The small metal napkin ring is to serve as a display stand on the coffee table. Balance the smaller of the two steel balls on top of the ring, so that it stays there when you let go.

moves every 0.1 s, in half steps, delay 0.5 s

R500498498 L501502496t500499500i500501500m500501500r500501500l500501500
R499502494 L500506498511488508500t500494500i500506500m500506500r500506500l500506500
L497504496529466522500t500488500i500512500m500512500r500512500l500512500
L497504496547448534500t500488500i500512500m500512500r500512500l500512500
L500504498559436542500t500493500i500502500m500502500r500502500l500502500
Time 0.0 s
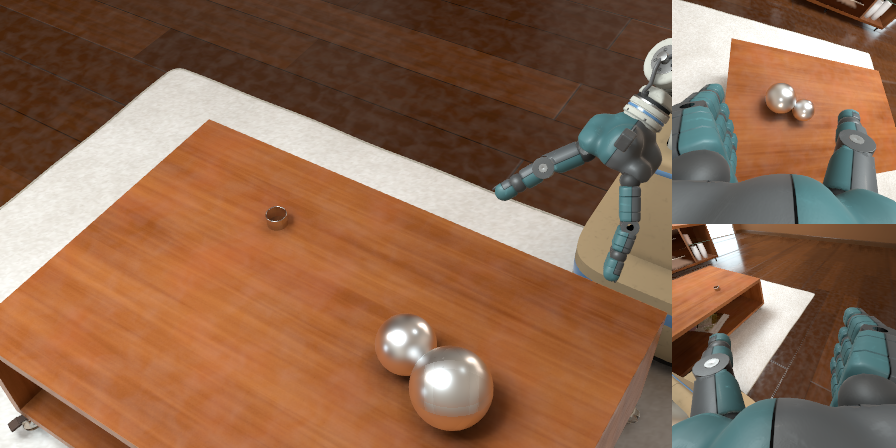C547 R655743678407536509510501599156t500404681i543593684m514593684r486593684l457593684e772680621 L561740466440567457424468556157t500597680i543407683m514407683r486407683l457407683e655657445

L500506498563430547500t500493502i500502501m500502501r500502501l500502501
L500504498563430547500t500500499i500502500m500502500r500502500l500502500
L499504496563430547500t500498500i500501500m500501500r500501500l500501500
L499504496563428545500t500487503i500505501m500505501r500505501l500505501
L499504496565428545500t500474504i500510502m500510502r500510502l500510502
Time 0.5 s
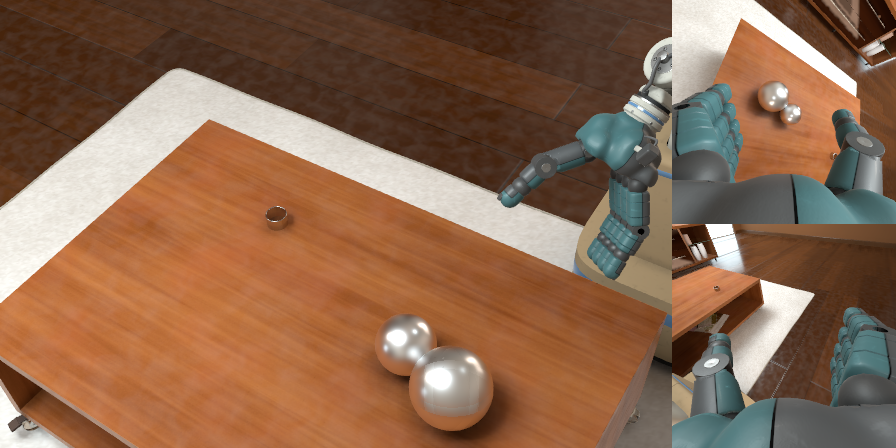C547 R655743678407536509510502599156t500404681i543593684m514593684r486593684l457593684e772679621 L561740466440567457421443521142t500586681i543418684m514418684r486418684l457418684e655657444

L498504498565428547500t500501500i500499500m500499500r500499500l500499500
L500506498563430547500t500494500i500502500m500502500r500502500l500502500
L500504498563430547500t500512496i500496498m500496498r500496498l500496498
L499504496563428545500t500500499i500500499m500500499r500500499l500500499
L497504496563428545500t500490500i500504500m500504500r500504500l500504500
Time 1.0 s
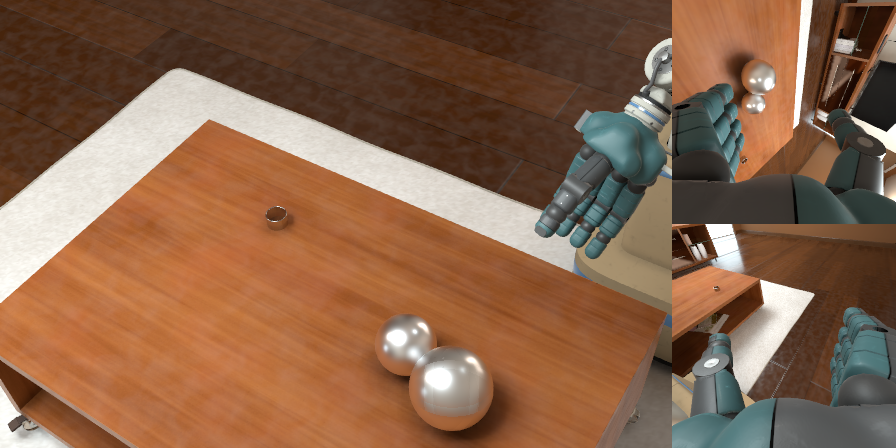C547 R655743678407535509510502599156t500404681i543593684m514593684r486593684l457593684e772679621 L561740466440567457468430436134t500580682i543420684m514420684r486420684l457420684e655657445

L498504498563430547500t500506498i500499499m500499499r500499499l500499499
L500504498563430547500
L488504502549446533500
L465504507526474512500
L438504515512490498500
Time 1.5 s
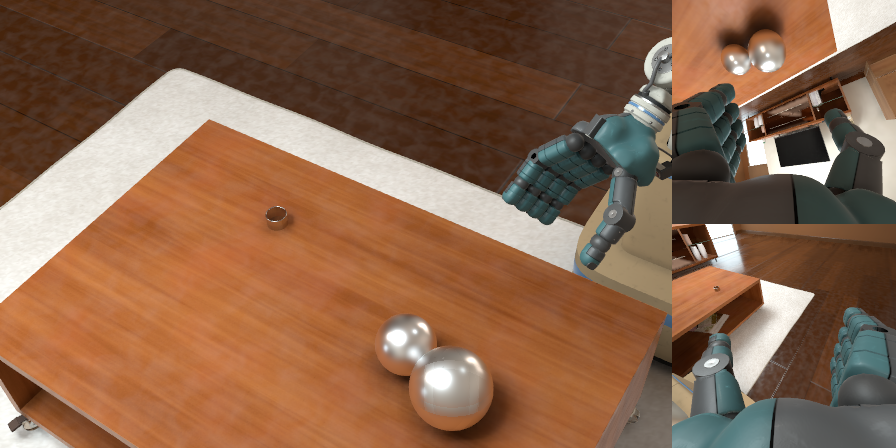C547 R655743678407535509510502599156t500404681i543593684m514593684r486593684l457593684e772679621 L561740466440567457546485413129t500576682i543422684m514422684r486422684l457422684e655657445

L414500522511490492500
L403494528515486492500
L399490531517480491500
L402486532517476491500
L404482532519474493500
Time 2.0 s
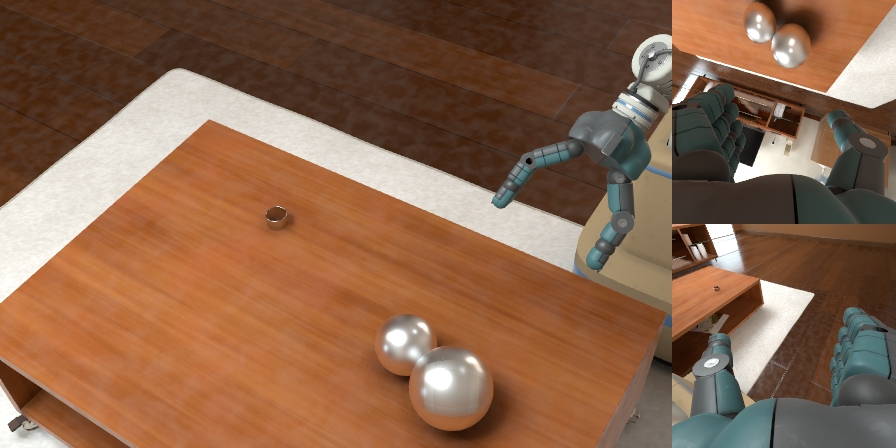C547 R655743678407535509510502599156t500404681i543593684m514593684r486593684l457593684e772679621 L556740468442569457578534447134t500581681i543421683m514421683r486421683l457421683e651657444

L413482529519474493500
L423482525519476493500
L442486520517480493500
L462492514514486496500
L480498505508492499500
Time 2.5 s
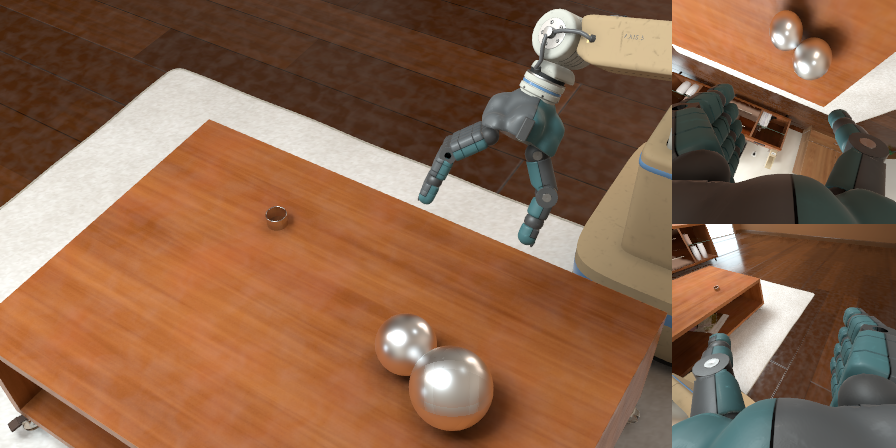C547 R655743678407536509510502599156t500404681i543593684m514593684r486593684l457593684e772679621 L529738476455579459589533468135t500582680i543421683m514421683r486421683l457421683e620660447

hold
hold
hold
hold
hold
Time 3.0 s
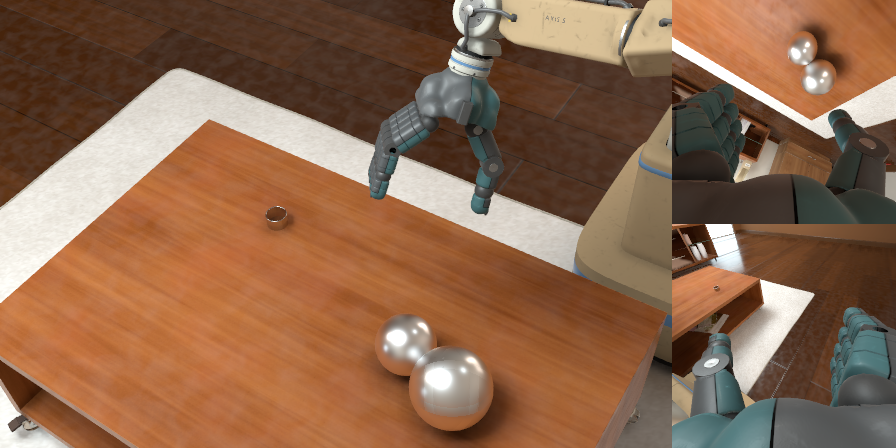C547 R655743678407536509510502599156t500404681i543593684m514593684r486593684l457593684e772679621 L513733483468587464595531491135t500582680i543421683m514421683r486421683l457421683e600660454

L501508496
L501508494
hold
hold
hold
R499502496
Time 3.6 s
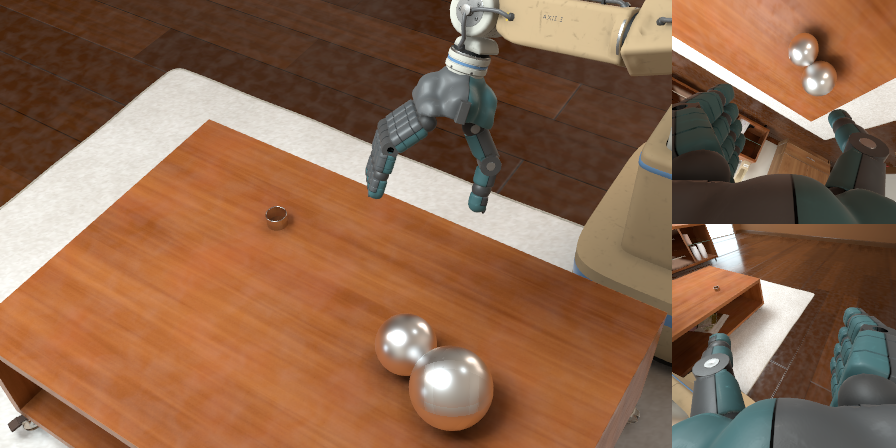C547 R655743678407536509510502599156t500404681i543593684m514593684r486593684l457593684e772679621 L513733483468588464595531491135t500582680i543421683m514421683r486421683l457421683e599660455

R499510496e495512533 L500512498e488526518
R499520496e495522533 L500522498e488536518
R499530494e495532533 L499534496e488544516
R499538494e495540533 L499542496e488550516
R501548496e493546533 L501550496e488558518
R501552496e490548532 L500554498e491562520
R499546496e490546532 L500548498e488558518
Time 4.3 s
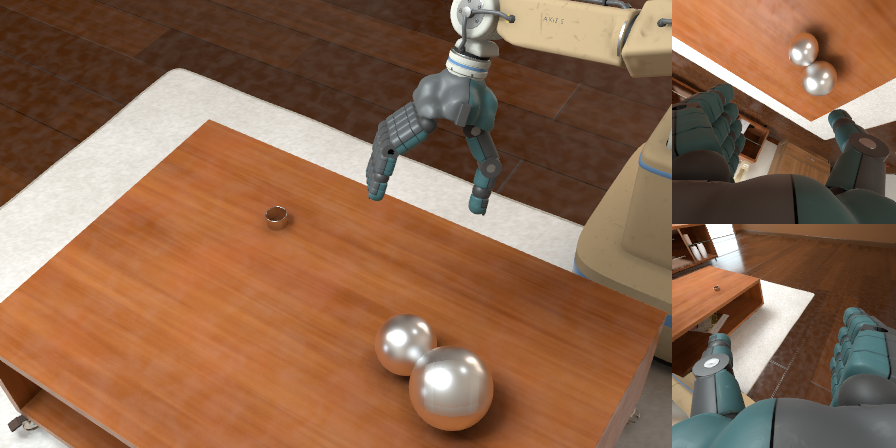C547 R655743678407536509510502599156t500404681i543593684m514593684r486593684l457593684e772680621 L513734483468587464595531491135t500582680i543421683m514421683r486421683l457421683e600661455

R499542496e493542533 L500544498e488552516
R499538496e495540533 L500540498e486546512
R499538494e495540533 L502542498e486546512
R499542494e494542531 L502544498e486550512
R499540496e495540533 L499542496e486548512
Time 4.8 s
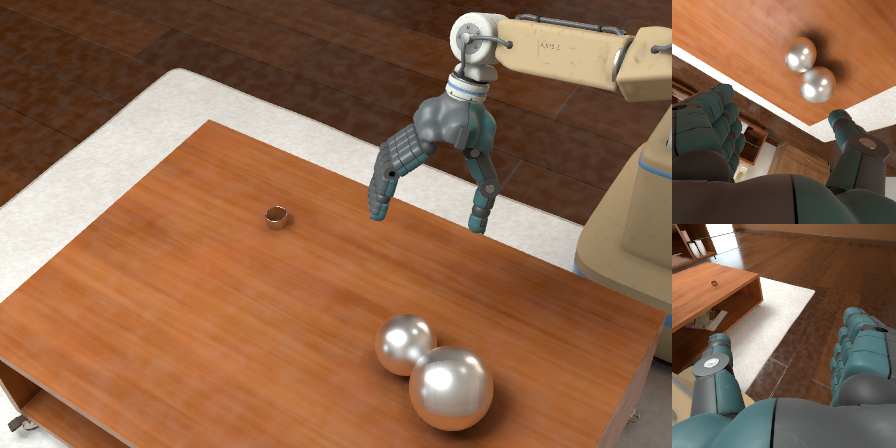C547 R655755678407535509510502599156t500404681i543593684m514593684r486593684l457593684e771689621 L513746482468588464595531491135t500582680i543421683m514421683r486421683l457421683e600671455

R499538496e495538533 L499540496500502498500e486544512
R499536496500500498500e495538533 L500540498e486544512
R501538496e494538531 L500540498500500500500e485542510
R501540496e494540531 L500542498e485544510
R501540496e494542531 L502542498e485542508
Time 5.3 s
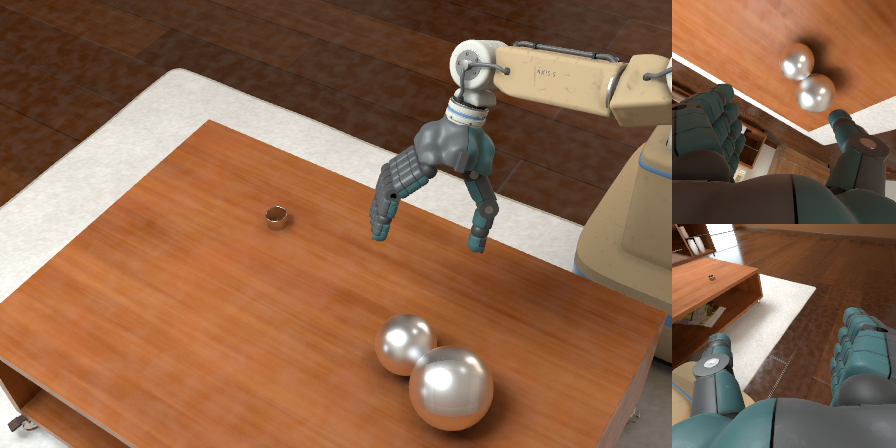C547 R655766678407536509510502599156t500404681i543593684m514593684r486593684l457593684e770699622 L513757482468587464595531491135t500582680i543421683m514421683r486421683l457421683e599681455

R500540498e492542531 L500542498e485540508
R500540498e492542531 L500544498e485540508
R499544496e492544529 L500546498e485542508
R499542496e492542529 L500546498e483540509
R499540496e492540529 L500542498e483534507
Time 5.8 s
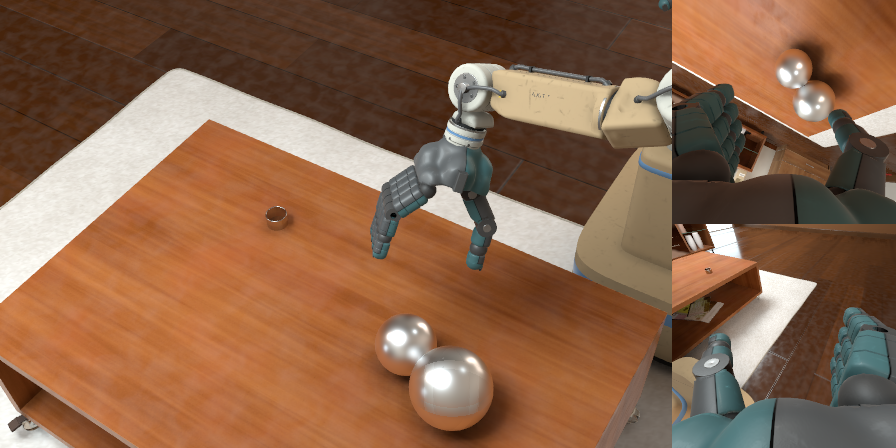C547 R655776678407536509510502599156t500404681i543593684m514593684r486593684l457593684e770708623 L513767482468587463595531491135t500582680i543421683m514421683r486421683l457421683e598689455

R499540496e494540529 L500542498e483532507
R500540498e492540529 L500542498e481532507
R500536498e494538531 L500538498e479526505
R500526498e499532533 L498530498e474512502
R499516496500500502500e498524529 L498518498e478506503
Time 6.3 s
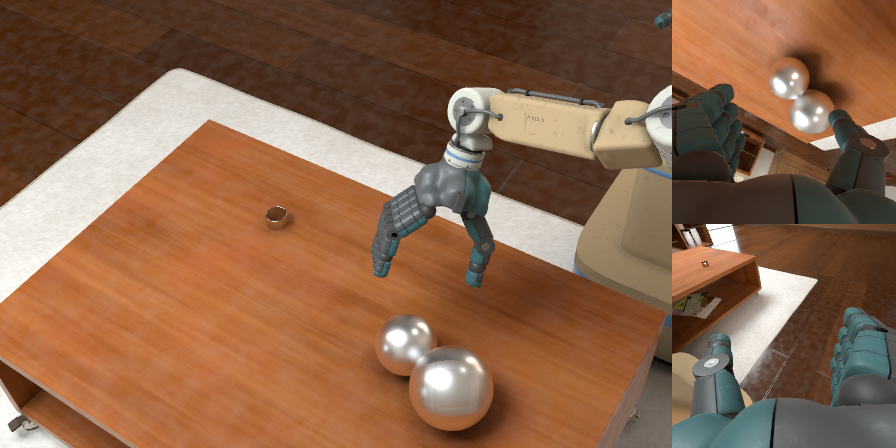C547 R655787678407536509510502599156t500404681i543593684m514593684r486593684l457593684e770718624 L513779482468587463595531491135t500582680i543421683m514421683r486421683l457421683e596697454

R499508496
L500504498
L502506498502500500500
hold
hold
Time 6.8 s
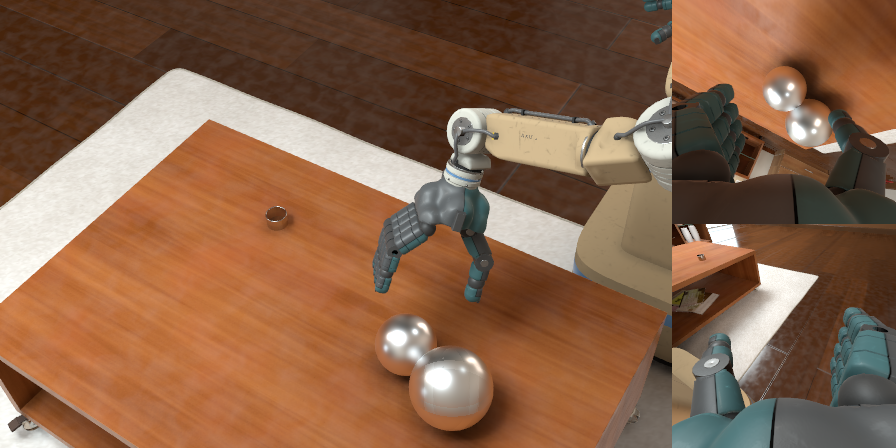C547 R655797678407536509510502599156t500404681i543593684m514593684r486593684l457593684e770726626 L513788482468587463595531491135t500582680i543421683m514421683r486421683l457421683e593702453

L495520491
L488538486
L479558479
L472572474
L473578469
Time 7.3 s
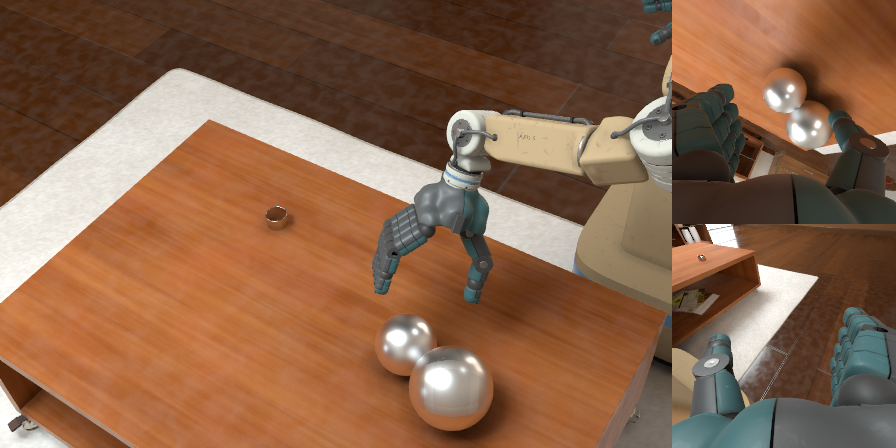C547 R655798678407536509510502599156t500404681i543593684m514593684r486593684l457593684e770727626 L513788483468588464595531491135t500582680i543421683m514421683r486421683l457421683e592701453

L474574471
L478560477
L485548482
L488536486
L490526489
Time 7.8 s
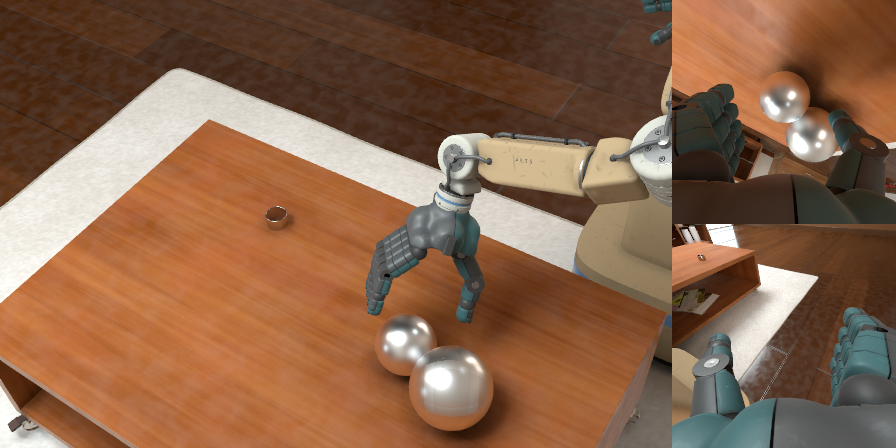C547 R655798678407536509510502599156t500404681i543593684m514593684r486593684l457593684e770727626 L508799478469588464595530491135t500582680i543421683m514421683r486421683l457421683e594714457

L495516493
hold
hold
hold
hold
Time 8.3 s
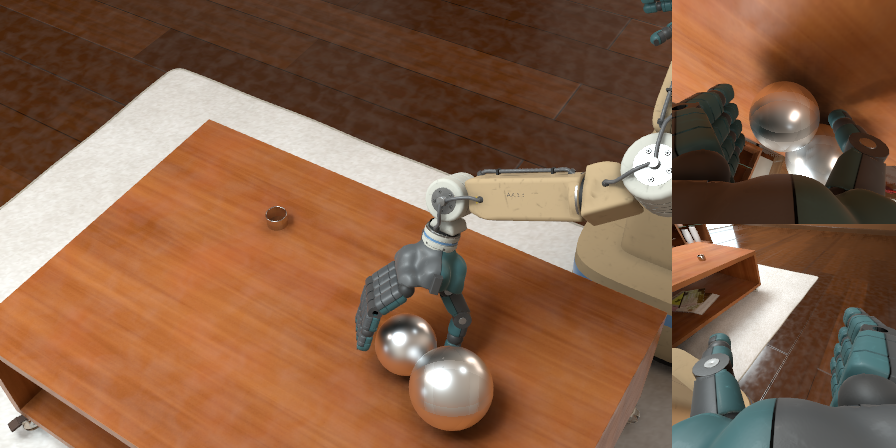C547 R655798678407536509510502599156t500404681i543593684m514593684r486593684l457593684e770727626 L503814473468588464595530491135t500582680i543421683m514421683r486421683l457421683e595726465

hold
L498504500
hold
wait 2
Lt500495500i500507500m500507500r500507500l500507500
Lt500489500i500512500m500512500r500512500l500512500
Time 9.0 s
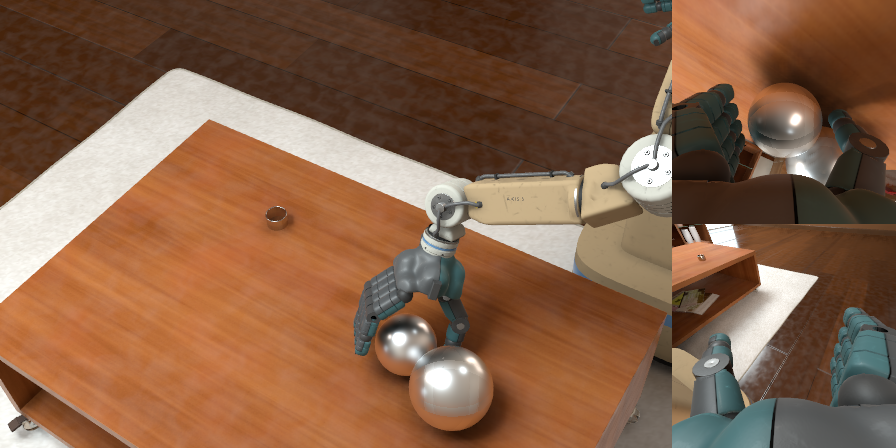C547 R655798678407536509510502599156t500404681i543593684m514593684r486593684l457593684e770727626 L503815472468588464595531491135t500582680i543421683m514421683r486421683l457421683e595727466

Lt500488500i500513500m500513500r500513500l500513500
Lt500488500i500513500m500513500r500513500l500513500
Lt500488500i500511500m500511500r500511500l500511500
Lt500490500i500506500m500506500r500506500l500506500
L498504498t500495500i500505500m500505500r500505500l500505500
Lt500495500i500502500m500503500r500503500l500502500
Lt500484500i500507500m500507500r500507500l500507500
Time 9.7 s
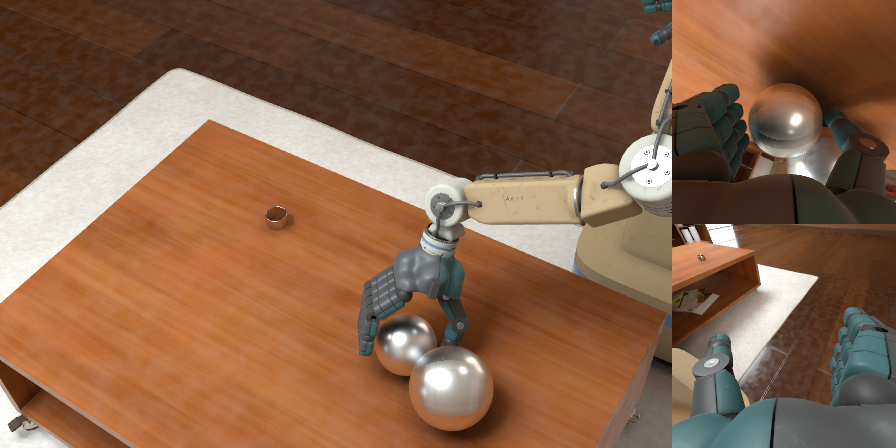C547 R655798678407536509510502599156t500404681i543593684m514593684r486593684l457593684e770727626 L503815472468588464595531491119t500575681i543430683m514430683r486430683l457430683e595727466

Lt500472499i500512500m500512500r500512500l500512500
L496492503t500470498i500513500m500513500r500513500l500513500
L493472509t500470498i500514500m500515500r500515500l500514500
L487450520500506500500t500473499i500513500m500514500r500514500l500513500
L475434536498516502500t500476499i500512500m500513500r500513500l500512500
L461440554498524502500t500477499i500511500m500511500r500511500l500511500
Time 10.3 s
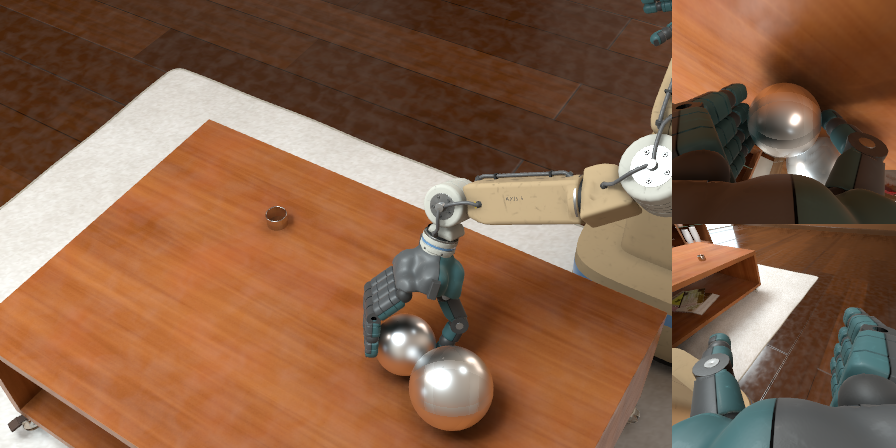C547 R655798678407536509510502599156t500404681i543593684m514593684r486593684l457593684e770727626 L503815472468588464595531491102t500567680i543439683m514439683r486439683l457439683e595727466

L450462572496530501500t500479500
L443486581496532501500i500510500l500510500
L440498586496532503500t500480500m500510500r500510500
L441502583496530503500
L442502585496532503500
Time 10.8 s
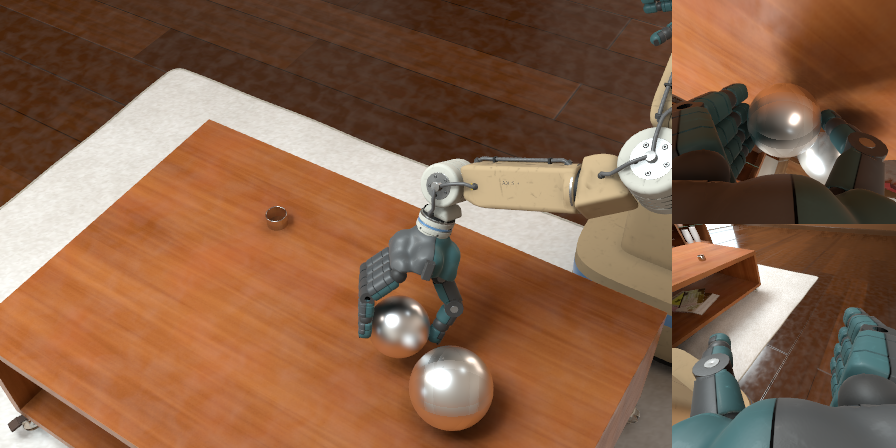C547 R655798678407536509510502599156t500404681i543593684m514593684r486593684l457593684e770727626 L499805477465587465594532486100t500565680i543440683m514440683r486440683l457440683e592721463

L442502585499532504500
L442504585499532504500
L441504583496532503500
L442504585496532503500
L441502583499530504500
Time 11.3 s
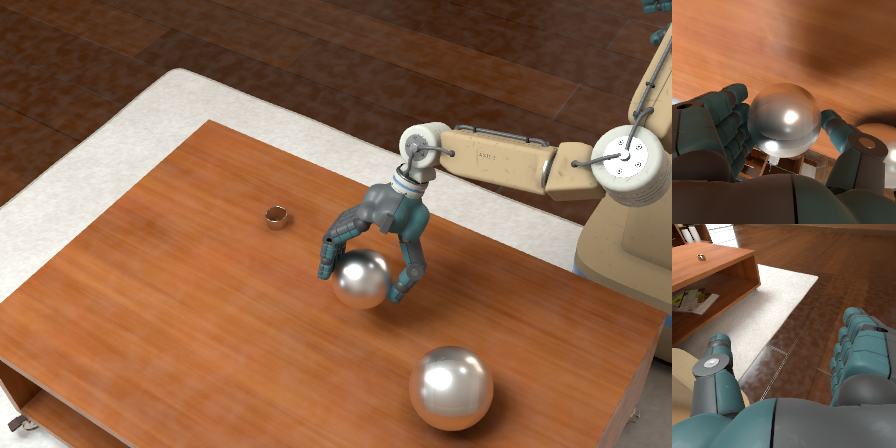C547 R655798678407536509510502599156t500404681i543593684m514593684r486593684l457593684e770727626 L484799499455585473585532458100t500566680i543440683m514440683r486440683l457440683e585728473

L441502583499532504500
L442504585499532504500
L442506585496532503500t500481500l500509500
L443508583496532503500
L443512583499530504500
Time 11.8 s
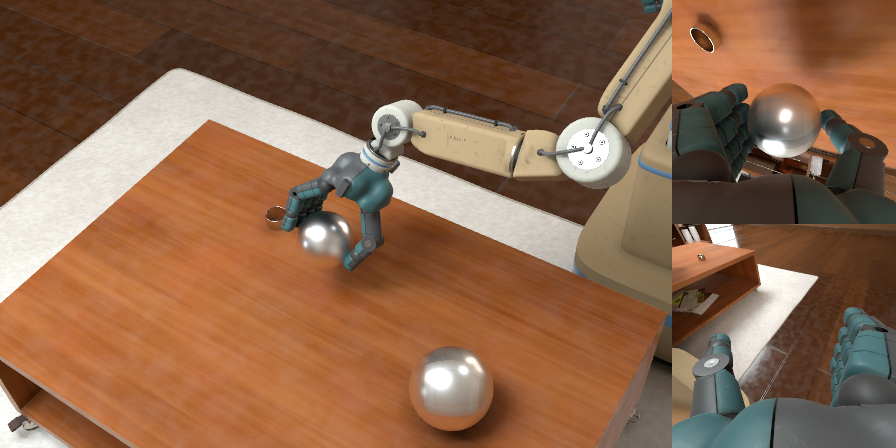C547 R655798678407536509510502599156t500404681i543593684m514593684r486593684l457593684e770727626 L467799523447583485567531433100t500566680i543440683m514440683r486440683l457440683e576736491

L453514567499526504500
L465512550500520502500
L480510531500512502500
L490506514500506502500
L496504503
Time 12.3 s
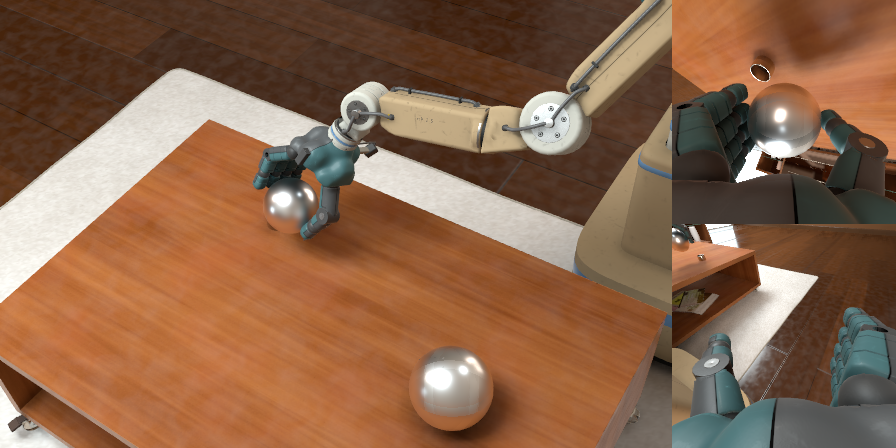C547 R655798678407536509510502599156t500404681i543593684m514593684r486593684l457593684e770727626 L451800547442582499543530415100t500566680i543440683m514440683r486440683l457440683e565736511

hold
hold
hold
hold
hold
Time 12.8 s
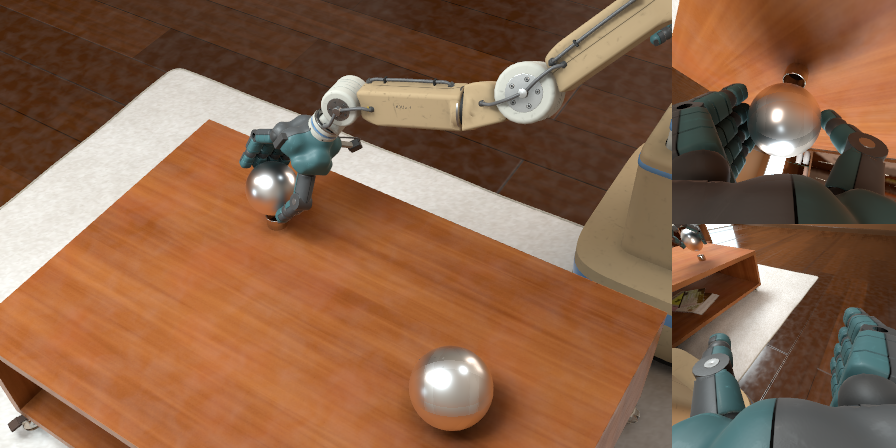C547 R655798678407536509510502599156t500404681i543593684m514593684r486593684l457593684e770727626 L442802560441580507529529409100t500566680i543440683m514440683r486440683l457440683e558732525

L504502497
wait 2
L500500498
hold
L500502498
L498514502
